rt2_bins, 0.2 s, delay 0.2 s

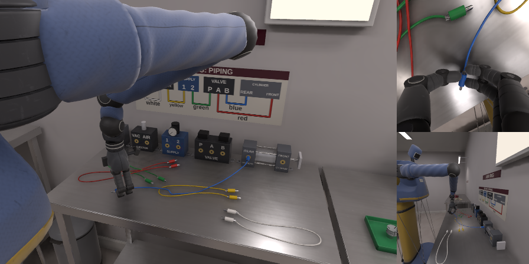R 557 -61 18, 0 -1 -100, -69 -72 1, 6, tips 0 -14 158, 15 13 160, -15 14 160. Base. Camera -143 -530 636, 88 23 -43, 25 -97 1

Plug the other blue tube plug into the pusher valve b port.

0 131 124 149 130 123 121 255 128 129 127 128 128 128 128 127 128 128 128 128
